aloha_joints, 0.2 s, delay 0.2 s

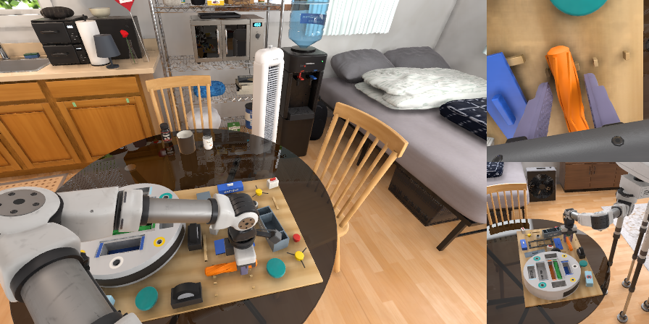R joints -36 101 109 131 94 68 7, 560 -154 31, 0 0 -100, -98 18 0, 36. Torso joints 590. Base. Camera 250 -32 655, 73 -30 -61, -37 -93 0
[-0.629, 1.767, 1.901, 2.284, 1.632, 1.190, 0.121, 0.33, 0.590, 0.000, 0.000, 0.000]

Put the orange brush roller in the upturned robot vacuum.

[-0.629, 1.767, 1.902, 2.284, 1.634, 1.190, 0.121, 0.00, 0.590, 0.000, 0.000, 0.000]
